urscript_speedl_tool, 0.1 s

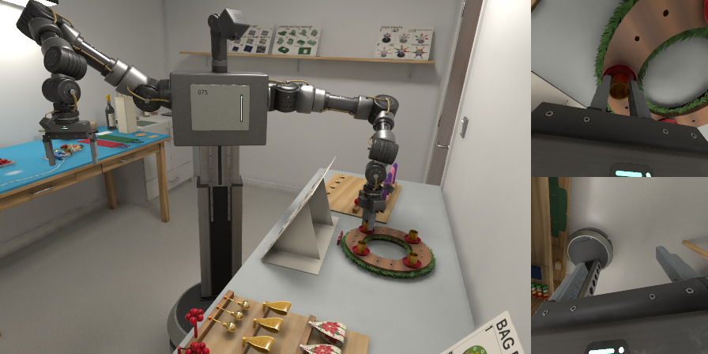R -572 330 974, 0 100 0, -99 0 -16, 110. L 400 591 1112, 0 100 0, 23 0 -97, 28. Base. Camera 645, 1 35 94, 100 -3 0

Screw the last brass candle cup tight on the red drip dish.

speedl(in_tool([0.000, 0.000, 0.000, 0.00, 0.00, 0.00]), a=5) # right
rq_move(0) # right
speedl(in_tool([0.000, 0.000, 0.000, 0.00, 0.00, 2.04]), a=5) # left
rq_move(209) # left
set_base([0.000, 0.000, 0.00])
